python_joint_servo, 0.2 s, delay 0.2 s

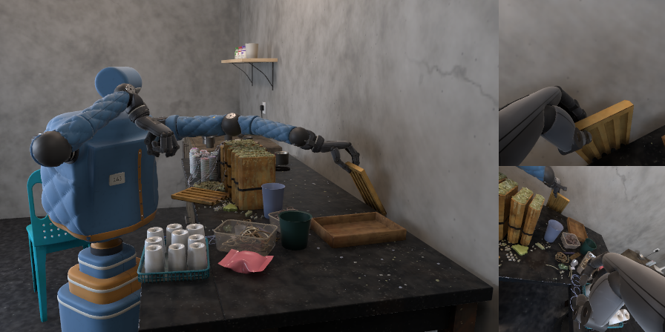R joints 108 36 -61 128 -101 104 -108, 441 -100 1082, 0 0 -100, 96 26 0, 7, tips 17 30 108, 25 62 109, 6 44 75, -13 41 67. L joints 109 23 -121 32 54 -37 90, 874 418 1005, 56 10 -82, -61 -62 -49, 11, tips 16 -30 123, 24 -57 125, 6 -58 124, -14 -59 120. Torso joints 259. Camera 1404 -1068 1360, -53 81 -22, 84 55 0
right.servo_j([1.879, 0.620, -1.057, 2.229, -1.760, 1.808, -1.887])
right.gripper.move(0.007)
right.move_thumb(0.017, 0.030, 0.108)
right.move_index(0.025, 0.062, 0.109)
right.move_middle(0.006, 0.044, 0.075)
right.move_ring(-0.013, 0.041, 0.067)
left.servo_j([1.898, 0.394, -2.107, 0.566, 0.941, -0.639, 1.577])
left.gripper.move(0.011)
left.move_thumb(0.016, -0.030, 0.123)
left.move_index(0.024, -0.057, 0.125)
left.move_middle(0.006, -0.058, 0.124)
left.move_ring(-0.014, -0.059, 0.120)
torso.move(0.259)

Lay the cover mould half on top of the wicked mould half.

right.servo_j([1.879, 0.621, -1.057, 2.230, -1.760, 1.808, -1.887])
right.gripper.move(0.006)
right.move_thumb(0.017, 0.031, 0.108)
right.move_index(0.025, 0.063, 0.109)
left.servo_j([1.947, 0.429, -2.106, 0.663, 0.914, -0.688, 1.607])
left.gripper.move(0.000)
left.move_thumb(0.021, -0.066, 0.107)
left.move_index(0.022, -0.036, 0.115)
left.move_middle(0.006, -0.047, 0.119)
left.move_ring(-0.014, -0.054, 0.118)
